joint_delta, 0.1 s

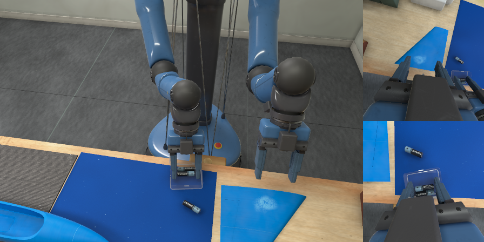R joints -24 46 79 -7 -97 11, 707 34 23, 48 9 -87, 18 -98 0, 55. L joints 2 58 80 0 -110 0, 751 244 146, 47 2 -88, 5 -100 0, 65. Torso joints 545. Camera 1119 84 702, -66 -10 -74, -16 99 0

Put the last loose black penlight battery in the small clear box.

R500501503500496500509 L499500498500501501499
